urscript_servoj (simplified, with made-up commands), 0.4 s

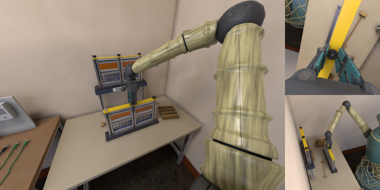R joints 153 35 22 111 134 60 126, 675 -286 282, 1 3 -100, 100 -6 0, 29. Torso joints 555. Base. Head -31 30. Camera 127 -48 679, 74 -44 -50, -51 -86 0
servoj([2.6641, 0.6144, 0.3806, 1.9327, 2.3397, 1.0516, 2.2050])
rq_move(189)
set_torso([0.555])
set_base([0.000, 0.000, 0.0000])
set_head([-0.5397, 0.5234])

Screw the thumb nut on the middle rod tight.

servoj([2.7073, 0.5168, 0.2810, 1.9384, 2.4428, 0.9696, 2.6250])
rq_move(210)
set_base([0.000, 0.000, -0.0003])
